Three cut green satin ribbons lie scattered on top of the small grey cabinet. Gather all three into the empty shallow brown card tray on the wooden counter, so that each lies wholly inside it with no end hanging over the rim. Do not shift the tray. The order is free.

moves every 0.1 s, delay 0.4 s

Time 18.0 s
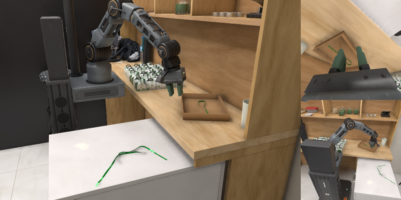C520 R527587504518598502410515540030e466497557

R464537468499497506500
R467541471499497505500
R470543473499498504500
R476543477499499502500
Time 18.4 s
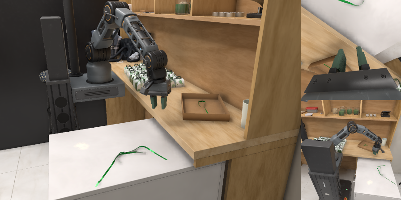C520 R509596487508600501406507534030e462503547

R481539483499499501500
R487531488499499501500
R493520493
R497510497
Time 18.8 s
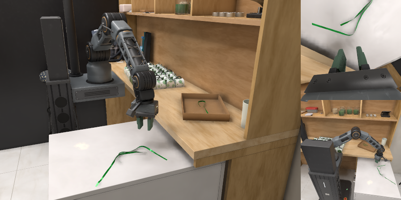C520 R495614474501600501405500531030e460514536

hold
hold
hold
hold
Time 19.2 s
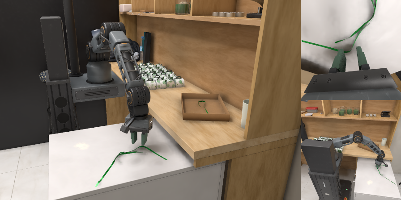C520 R490626470500600500404500530030e459524530

R501505502
R501509504
R500512504
R500512503
R500511502
R500508500500500500470
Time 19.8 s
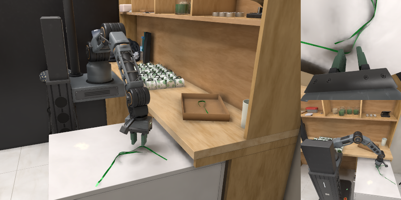C520 R490627470500600500404500530030e460525530

R500504500
R500503501
hold
hold
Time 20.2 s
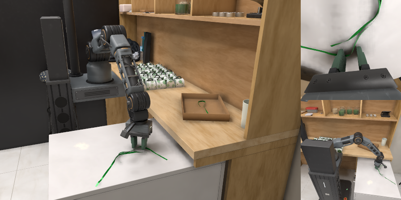C520 R490632471500600500404500530030e460527529

hold
R499503500
hold
hold
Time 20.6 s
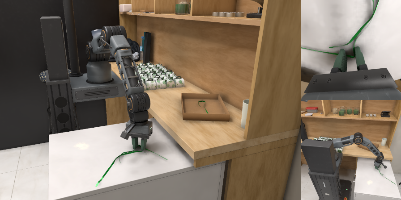C520 R491632471500600500404500530020e460528529

hold
R499496501
R500488501
R501474501
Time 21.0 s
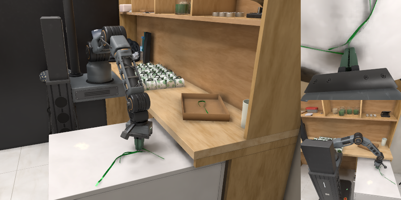C520 R491632471500600500404500530001e460528529

R501462503
R502454506
R504449508
R505450510
R505454510
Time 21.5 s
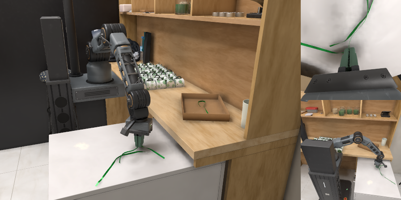C520 R491627471500600500404500530001e460524530

R504466508
R502479505
R501491502
hold
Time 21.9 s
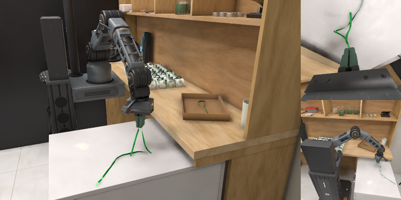C520 R492606475500600500404500530001e458510537

R500500500
hold
hold
hold
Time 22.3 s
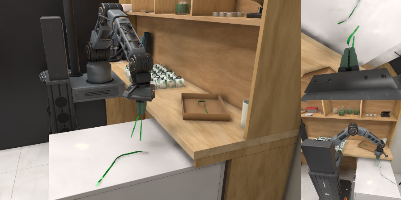C520 R493595477500600500404500529001e457504542

hold
hold
hold
hold
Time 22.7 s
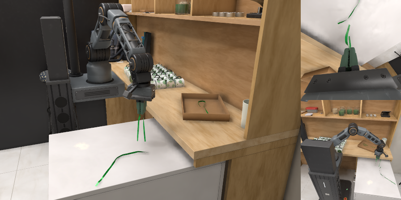C520 R493595477500600500404500530001e457504542

hold
hold
R504489503500499499500
R510477505500498499500
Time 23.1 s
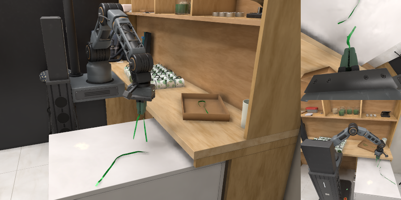C520 R493595477500600500404500530001e457504542

R515468508500496499500
R521465511500495498500
R528464515500493497500
R535464519500491497500
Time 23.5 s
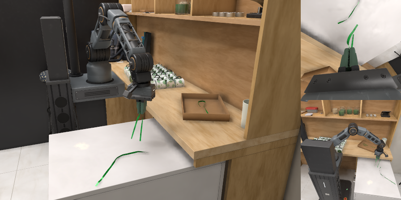C520 R494594477500600500404500529001e456504542

R542469522500489496500
R548474525500488495500
R551482527499487495500
R554488528499487495500
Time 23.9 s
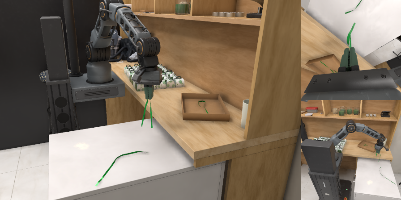C520 R502579482503600500402503522001e457498548

R555494529499487495500
R556497529499486494500
R553502529499486494500
R550508528498487495500
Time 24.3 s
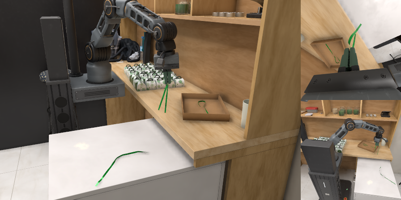C520 R522568493510600500401510504001e463497554

R543518525498490496500
R535527523499492496500
R525535522499494497500
R517541522499496498500
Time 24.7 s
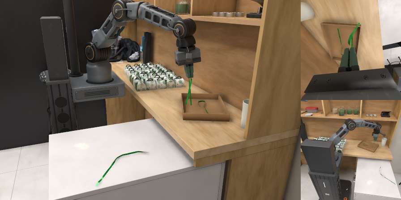C520 R545566506517599502403517484001e472501558

R510543524
R506543526
R505539528
R505534529
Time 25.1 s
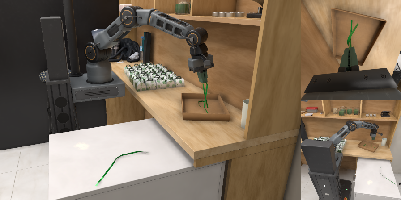C520 R561577517521598502407521471001e481508560

R504527527
R503524525500500499529
R503520520
R502516516
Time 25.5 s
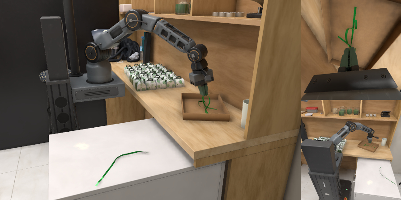C520 R564595528522598502407522470001e485511563

R501509508
hold
hold
hold
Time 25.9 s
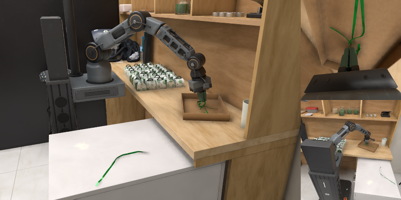C520 R566606539523597502407522470001e488513567

hold
hold
R499492500
R498481499
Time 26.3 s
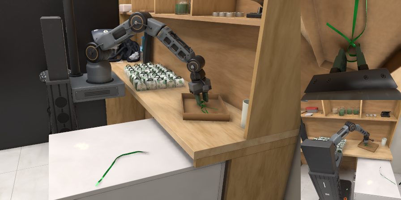C520 R566608541523597502407522470030e489514568

R495465495
R491455491500501501500
R480456481501502502500
R468466471501503503500
R460482462501504503500
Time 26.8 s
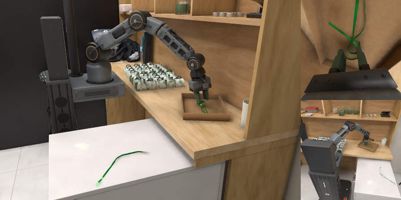C520 R566605540523597502407523470030e488511568

R456494459501505503500
R455501458501506504500
R455501458501506504500
R454502458501505504500
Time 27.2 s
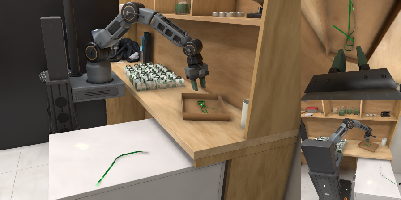C520 R558587532521598502406521472030e479502567

R455502458500505504500
R454502457500506504500
R454502457500506504500
R454505457500505503500
